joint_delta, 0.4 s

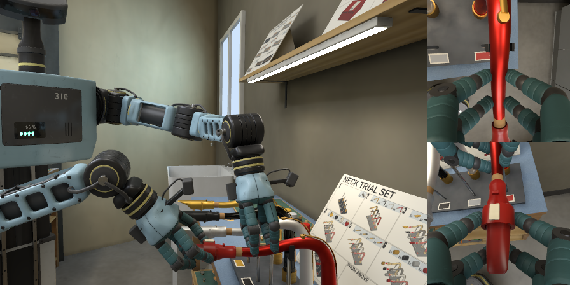R joints 37 9 -40 88 38 -66 94, 581 44 180, 44 55 -71, 66 -74 -17, 29, tips 19 -23 130, 19 22 129, -19 5 124, -19 -4 124. L joints 79 18 -79 54 -108 73 -13, 666 124 195, 27 -9 -96, 63 -73 25, 11, tips 19 14 130, 19 -14 131, -19 -13 130, -19 13 130. Torso joints 825. Base. Camera 939 -397 427, -60 80 -7, 80 60 1

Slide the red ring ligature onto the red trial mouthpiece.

R515482497468497509495485t500542473i500446454m500466468r500533468 L499502499513501505510489t500468480i500546462m500543464r500458467 B500500500
